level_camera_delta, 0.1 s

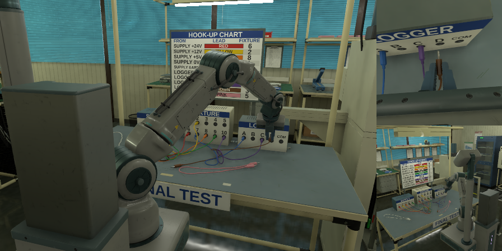R 362 381 1138, 19 87 46, 93 -1 -36, 10. Base. Camera 466, 0 28 96, 100 0 0

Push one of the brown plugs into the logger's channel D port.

R509521506501493500490 B500500500
